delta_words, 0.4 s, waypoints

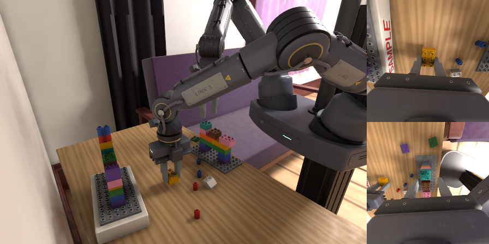R 87 290 711, 0 100 -1, 74 0 67, 49. L -42 415 515, 0 100 0, 85 0 52, 31. Base. Camera 455, -1 42 91, 100 1 0

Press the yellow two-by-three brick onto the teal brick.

R left 71 down 58 away 132 ccw 11 open 1 L right 66 up 93 away 106 ccw 4 close 30 B500500500
